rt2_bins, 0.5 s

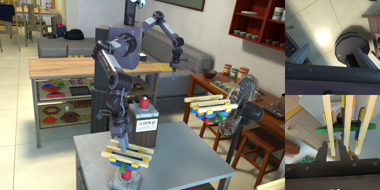R 219 -798 227, 24 -3 -97, 11 99 0, 25. L 398 331 177, 0 0 -100, 0 -100 0, 110. Base. Camera 349 -1644 854, -9 91 -41, 98 14 10

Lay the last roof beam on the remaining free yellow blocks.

0 112 184 176 128 128 128 198 128 128 128 128 128 128 0 128 128 128
